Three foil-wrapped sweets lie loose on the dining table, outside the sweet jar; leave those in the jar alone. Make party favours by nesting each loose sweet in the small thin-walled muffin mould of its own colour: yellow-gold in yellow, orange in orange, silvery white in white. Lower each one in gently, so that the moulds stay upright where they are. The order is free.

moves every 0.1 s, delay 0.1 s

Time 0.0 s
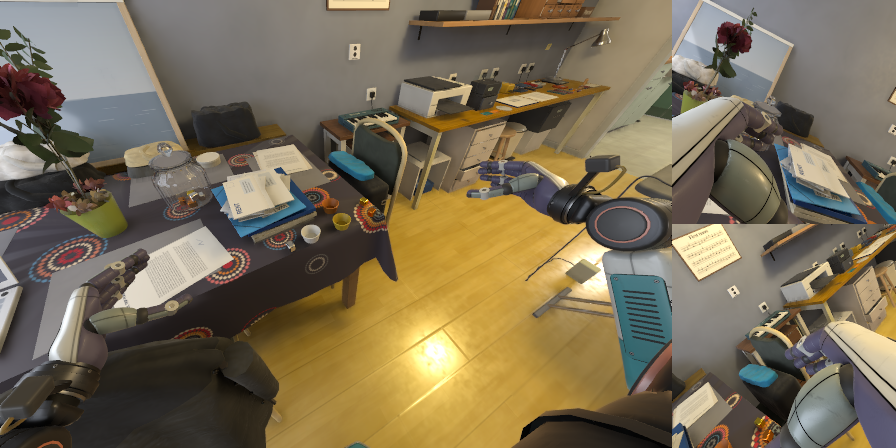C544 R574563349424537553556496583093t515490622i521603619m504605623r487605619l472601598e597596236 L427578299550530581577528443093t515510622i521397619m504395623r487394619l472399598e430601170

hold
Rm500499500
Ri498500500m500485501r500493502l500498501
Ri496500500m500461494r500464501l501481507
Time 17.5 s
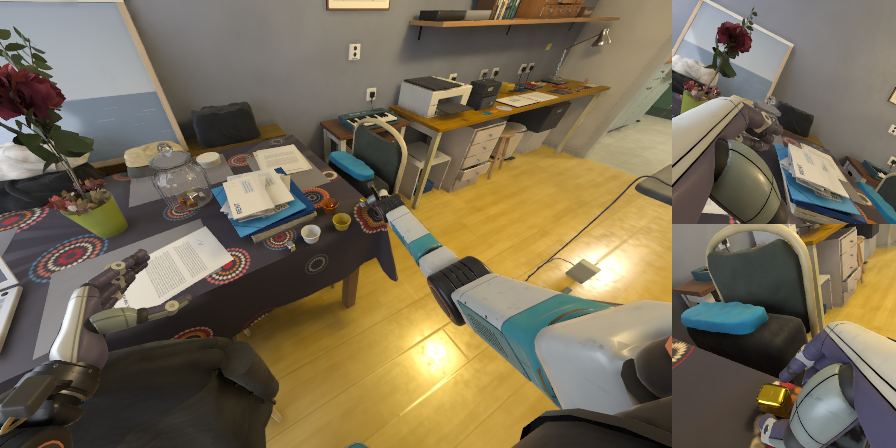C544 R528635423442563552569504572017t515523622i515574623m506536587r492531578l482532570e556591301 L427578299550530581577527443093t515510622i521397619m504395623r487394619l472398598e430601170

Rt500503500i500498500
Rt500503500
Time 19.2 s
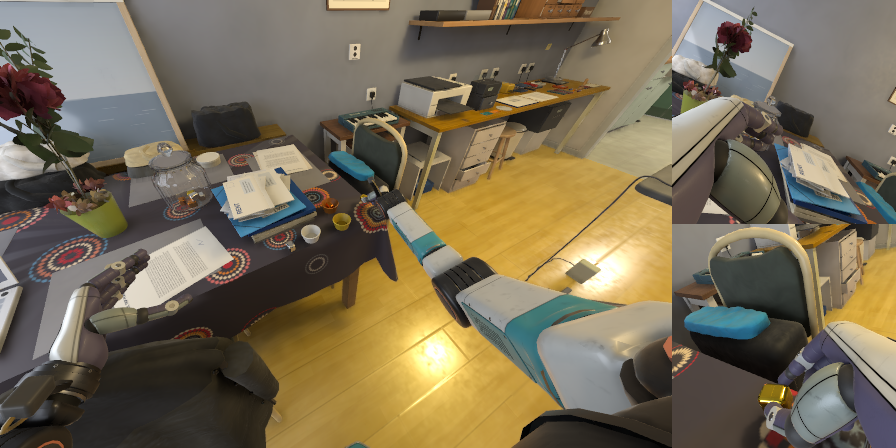C544 R528629422442563552569504572003t515534621i515569622m506534582r492530574l483531565e559591300 L427578299550530581577527443093t515510622i521397619m504395623r487394619l472398598e430602170

R485468478497498500500m500499496r500499496l501500497e513507489
R479475469496498499500m500499496r500499496e511510485
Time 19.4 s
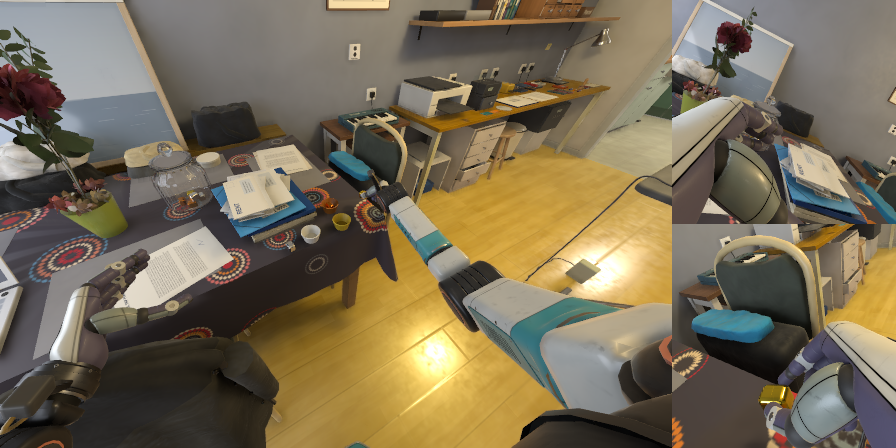C544 R526622418441564550568506573003t515534621i515569622m506533579r492529572l483530563e562592298 L427578299550530581577527443093t515510622i521397619m504395623r487394619l472399598e429601170

R476484463495497499500m500499496r500499496l501500498
R475493461495496500500
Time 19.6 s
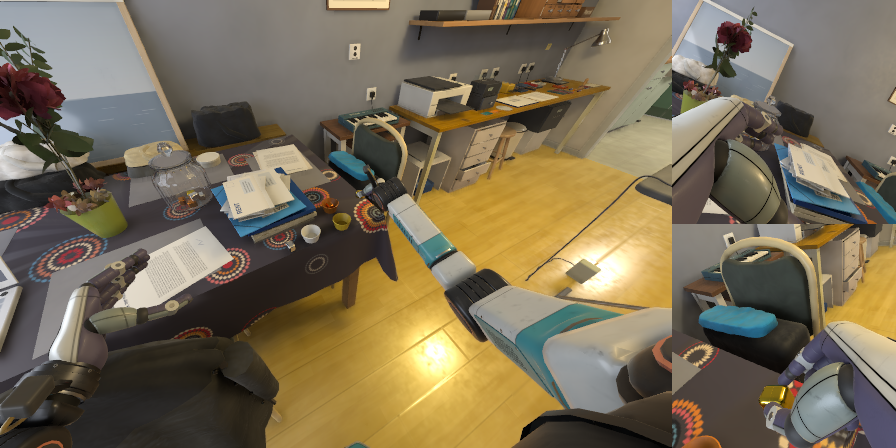C544 R521617411441566547567507574003t515534621i515569622m507533577r492529570l483530561e564594295 L427578299550530581577527443093t515510622i521397619m504395623r487394619l472399598e430601170

R475500462495496500500m500500497r500500497l500501499
R478504467495497500500
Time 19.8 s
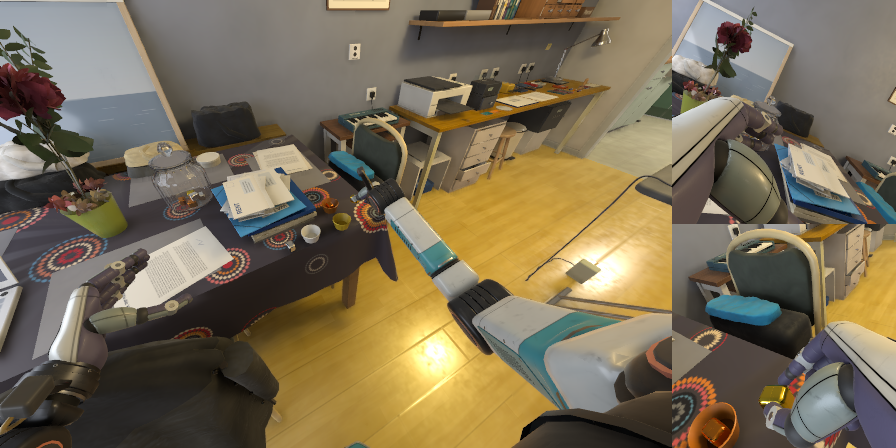C544 R515616402440567543565510575003t515534621i515569622m507532575r492528569l484530560e565596291 L427578299550530581577527443093t515510622i521397619m504395623r487394619l472398598e430601170

R482505473495497499500
R486505480496497499500m500500498r500500498l501500500
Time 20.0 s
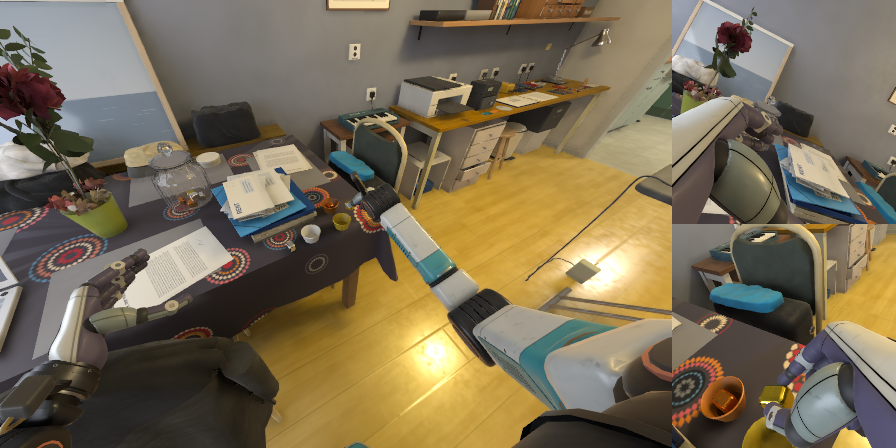C544 R511618395439569539564513576003t515534621i515569622m507533574r492529567l483531559e565599288 L427578299550530581577527443093t515510622i521397619m504395623r487394619l472398598e430601170

R491504486497497500500
R495502492
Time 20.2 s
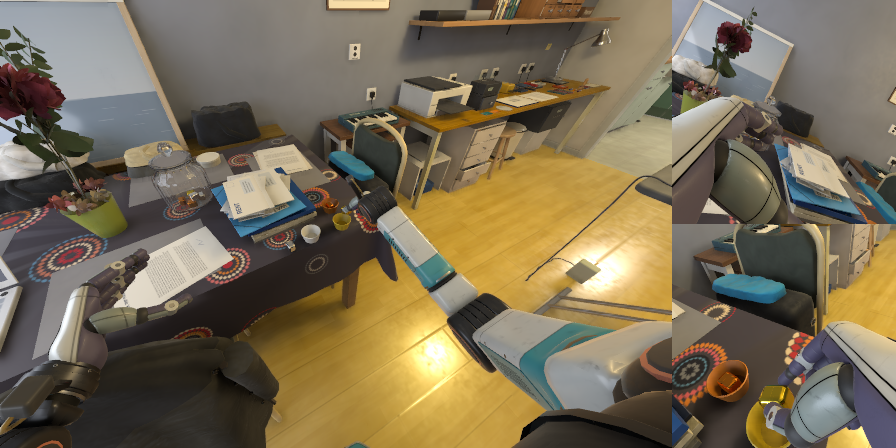C544 R508619391439571536562514577003t515534621i515569622m507533573r492529567l483531559e564600286 L427578299550530581577527443093t515510622i521397619m504395623r487394619l472398598e430601170

R498500497
hold
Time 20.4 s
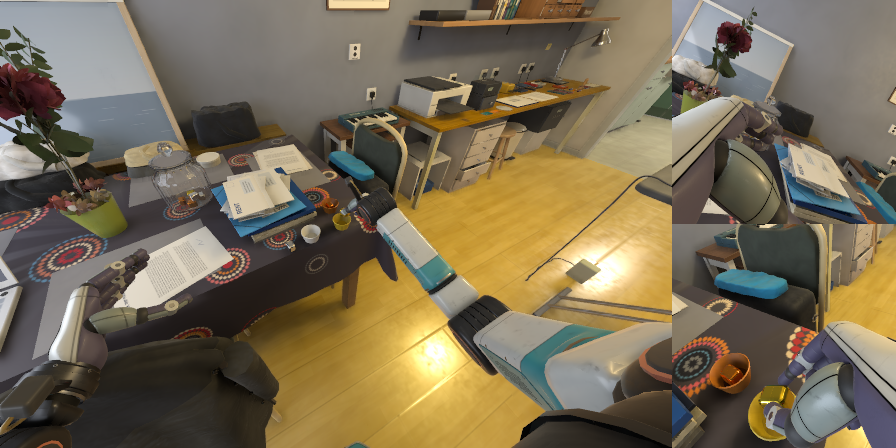C544 R507619390439571535561515578003t515534621i515569622m507533572r492528567l483531559e564600285 L427578299550530581577528443093t515510622i521397619m504395623r487394619l472399598e429601170

hold
hold
R497502504498500499500
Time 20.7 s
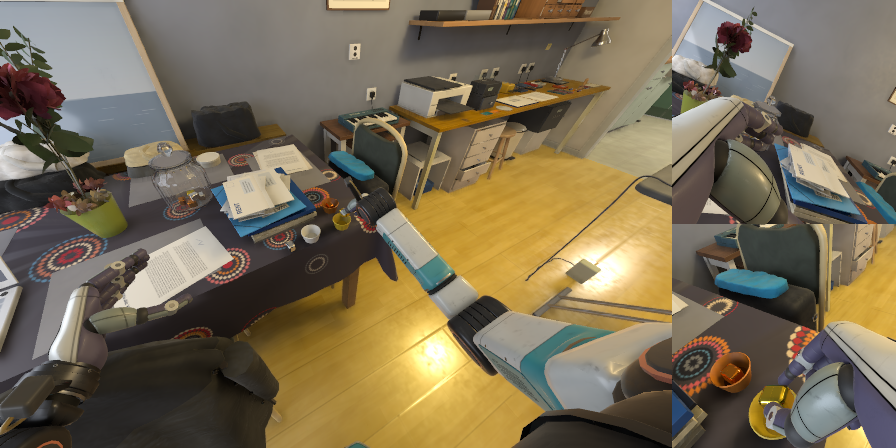C544 R507619390439571535561515578003t515534621i515569622m507533572r492528567l483531559e564600285 L427578299550530581577527443093t515510622i521397619m504395623r487394619l472398598e430601170

R493505507496499498500e494494512
R491509508494498497500
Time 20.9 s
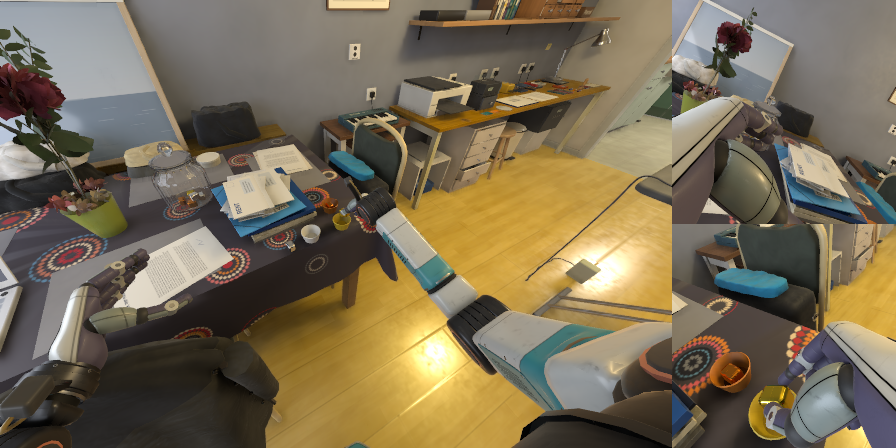C544 R507620391439572534561516577003t515534621i515569622m507533572r492528567l483531559e563600286 L427578299550530581577528443093t515510622i521397619m504395623r487394619l472399598e429602170

R493513507491498495500
R495515505490498495500
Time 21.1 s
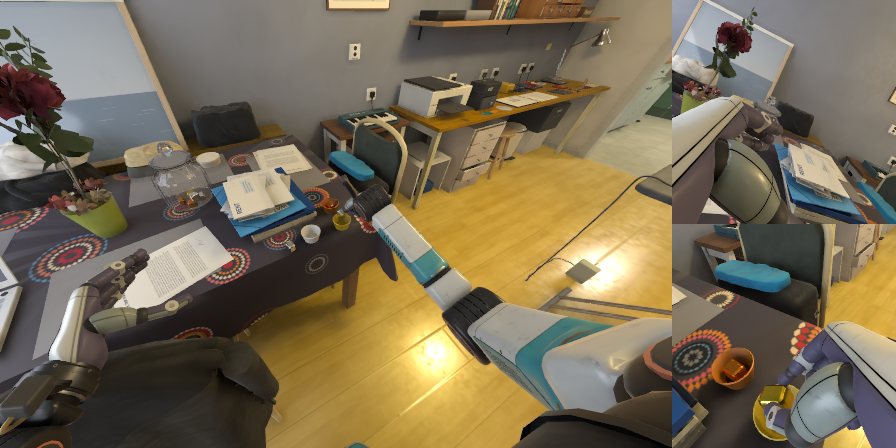C544 R505622392440574530561518578003t515534621i515569622m507533572r492528567l483531559e562598289 L427578299549530581577527443093t515510622i521397619m504395623r487394619l472399598e430602170

R497514503492498495500
R499512501494499497500
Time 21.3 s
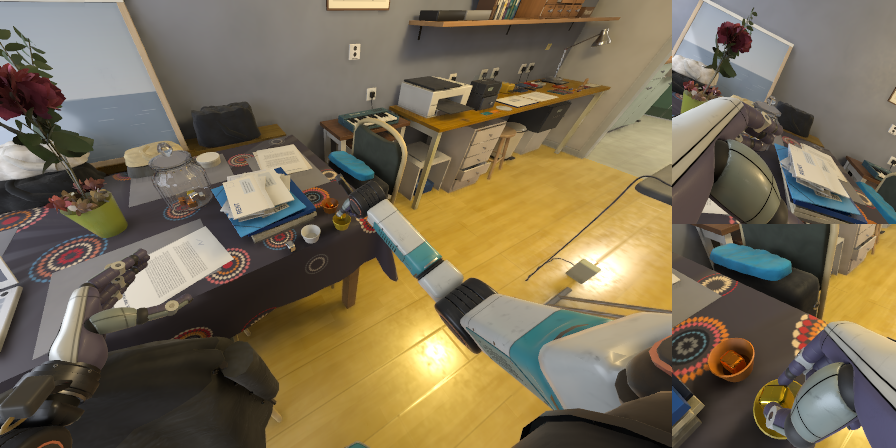C544 R504625393443579523560521577003t515534621i515569622m507533572r492528567l483531559e559597293 L427578299549530581577527443093t515510622i521397619m504395623r487394619l472399598e430602170

R500509500
R500507500499500499500
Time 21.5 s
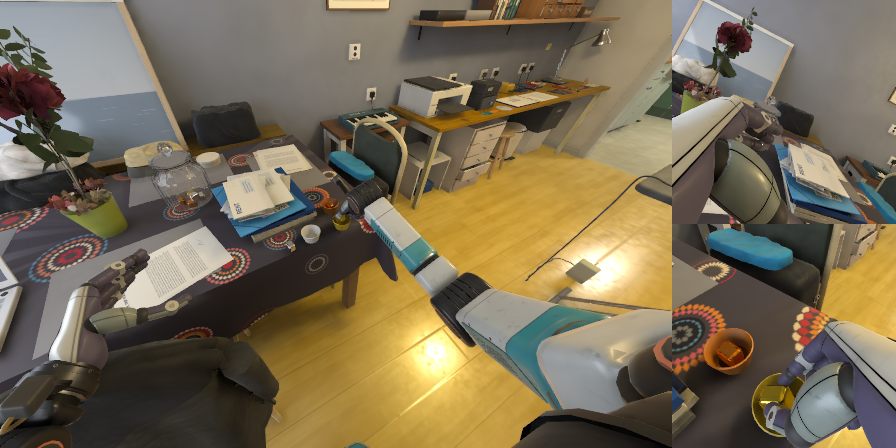C544 R504628393445581519560523576003t515534621i515569622m507533572r492528567l483531559e558596295 L427578299549530581577527443093t515510622i521397619m504395623r487394619l472399598e430602170

R500505500
R500502500
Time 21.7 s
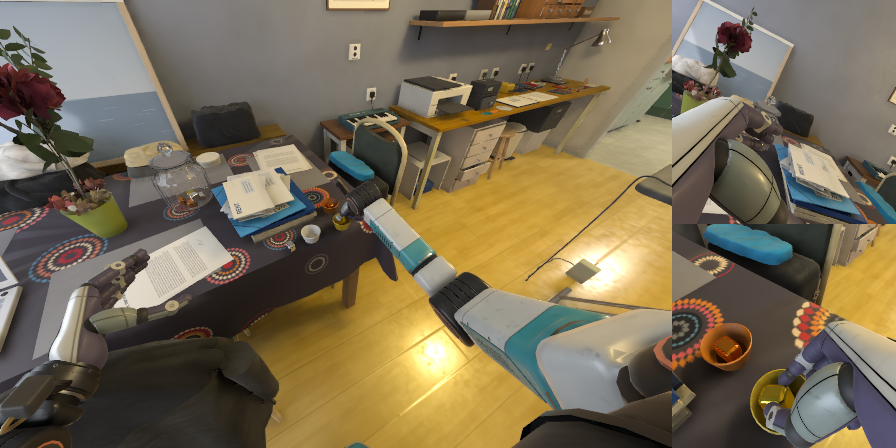C544 R504630393445582518560524576003t515534621i515569622m507533572r492528567l483531559e557596295 L427578299550530581577527443093t515510622i521397619m504395623r487394619l472398598e430601170

hold
hold
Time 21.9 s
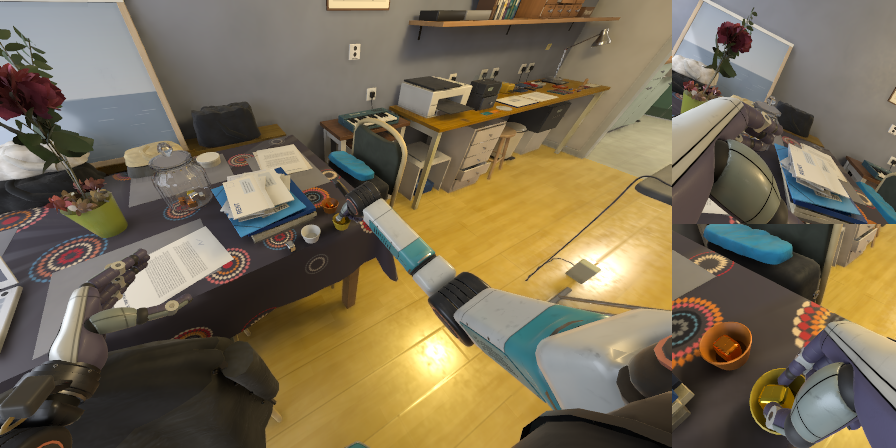C544 R503630394445582518560523576003t515533621i515569622m507533572r492528567l483531559e557596295 L427578299550530581577527443093t515510622i521397619m504395623r487394619l472399598e430602170

Rt500504499i501496500
Rt500501500i500499500r500500499
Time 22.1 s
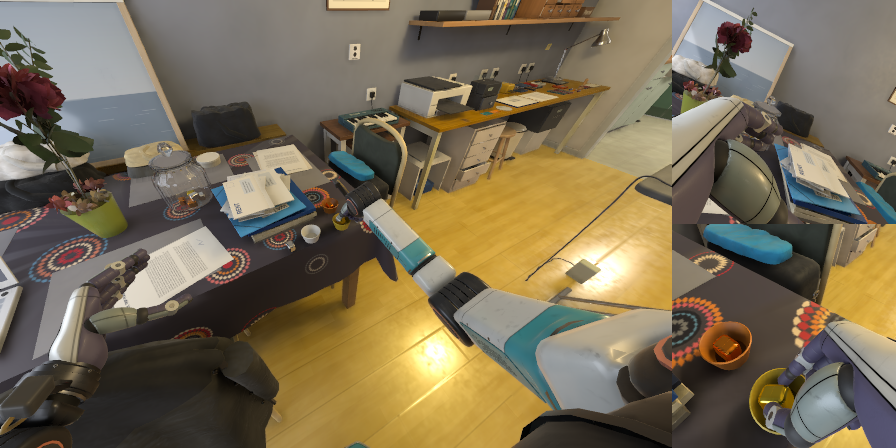C544 R503630393445582518560523576003t515533621i515569622m507533572r492528567l483531559e557596295 L427578299550530581577527443093t515510622i521397619m504395623r487394619l472398598e430601170

Rt500499500i499500500r500500499
Rt500501500i499500500r499500500
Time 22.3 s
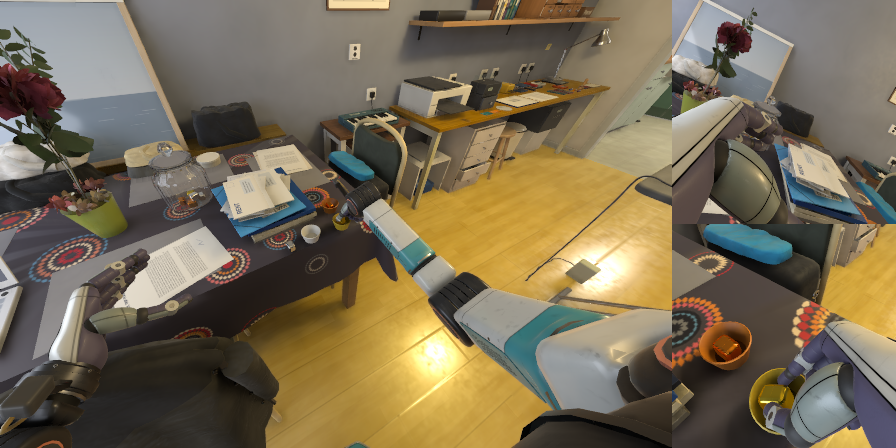C544 R504630393445582518560523576003t515533622i515569623m507533572r492528567l483531559e557596295 L427578299550530581577527443093t515510622i521397619m504395623r487394619l472399598e430601170

Rt500501500r499500500
Ri500499500r500500499
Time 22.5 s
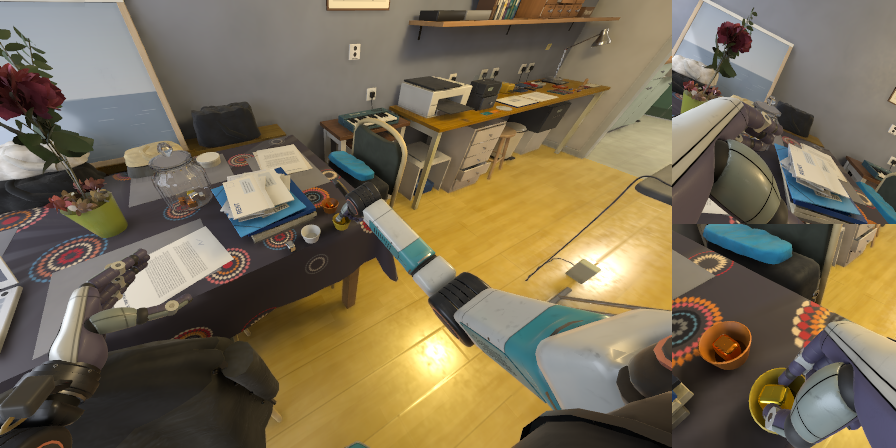C544 R504631393445582518560523576004t515532622i515570623m507533572r492528567l483531559e557596295 L427578299550530581577527443093t515510622i521397619m504395623r487394619l472399598e430602170

Rr500500499
hold
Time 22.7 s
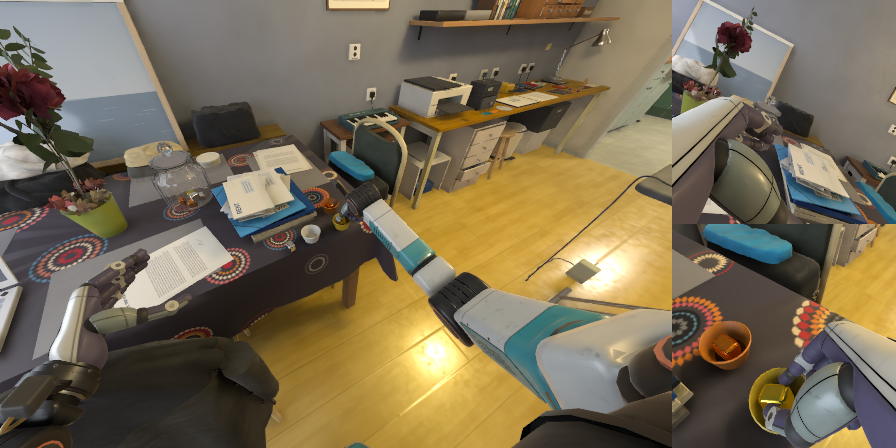C544 R504631393445582518560523576004t515532622i515570623m507533572r492528567l483531559e557596295 L427578299550530581577527443093t515510622i521397619m504395623r487394619l472399598e430602170

R500498500t500498499i501502499
R500497500
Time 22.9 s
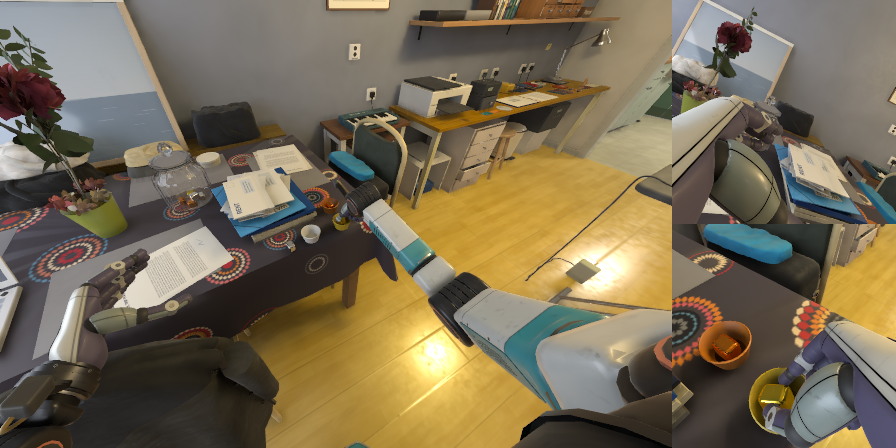C544 R504631393445582518560523576004t515532622i515570623m507533572r492528567l483531559e557596295 L427578299550530581577527443093t515510622i521397619m504395623r487394619l472399598e430602170

Rt500497499i500503499
Rt500498500i500501500m500500501r500500501l500500501
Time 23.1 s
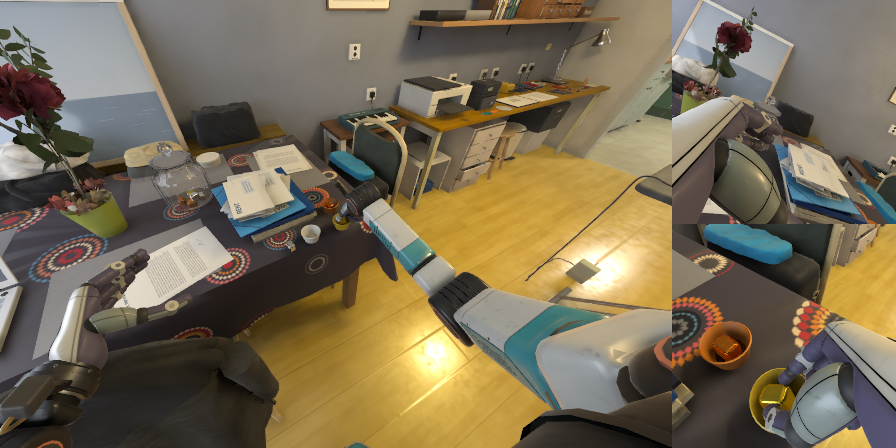C544 R503630393445582518560523576006t515531621i515571622m507533572r492528567l483531559e557596295 L427578299550530581577527443093t515510622i521397619m504395623r487394619l472399598e430601170

hold
hold
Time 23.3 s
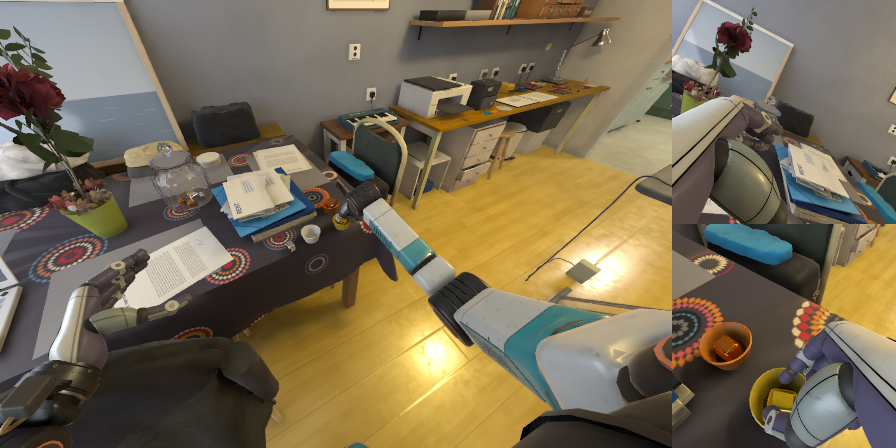C544 R503630393445582518560523576008t515530621i515572622m507533572r492528567l483531559e557596295 L427578299550530581577527443093t515510622i521397619m504395623r487394619l472399598e430602170

hold
R500491499r500500499
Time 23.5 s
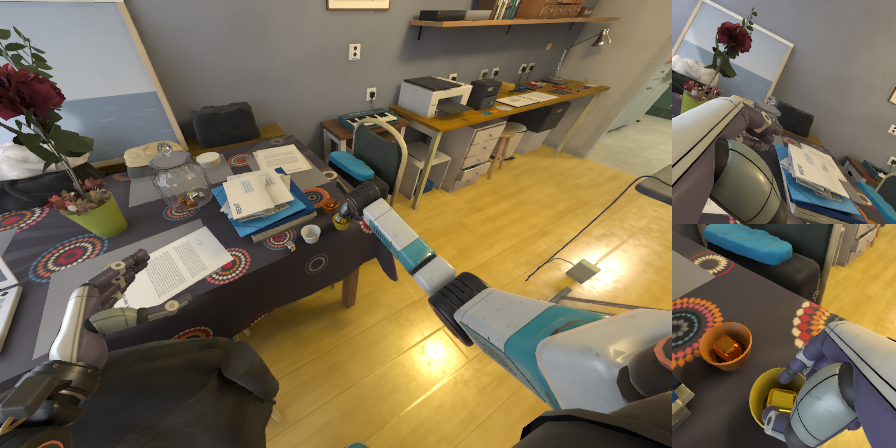C544 R504630393445582518560523576008t515529621i515572622m507532573r492528568l483531560e557596295 L427578299550530581577527443093t515510622i521397619m504395623r487394619l472398598e430602170

R499483498
R494473492502500500500t500497501i499501501m500502504r500500503l500500502
